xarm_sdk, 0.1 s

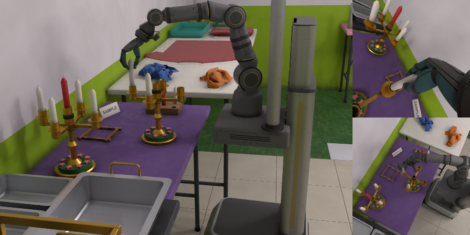R 500 206 1030, 2 0 -100, 89 46 2, 14, tips 13 26 104, 20 52 105, 5 53 105. Camera -139 1783 1460, 26 -89 -36, -96 -27 -4
arm.set_servo_cartesian([500.1, 205.8, 1029.8, 179.0, 0.3, 117.3])
arm.set_gripper_position(145)
arm.move_thumb(12.7, 26.4, 104.1)
arm.move_index(19.6, 52.2, 104.6)
arm.move_middle(5.4, 53.3, 105.2)

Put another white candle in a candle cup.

arm.set_servo_cartesian([500.3, 205.7, 1023.4, 178.9, 0.3, 117.4])
arm.set_gripper_position(0)
arm.move_thumb(13.5, 39.9, 99.9)
arm.move_index(19.0, 48.2, 103.7)
arm.move_middle(4.7, 44.6, 102.1)
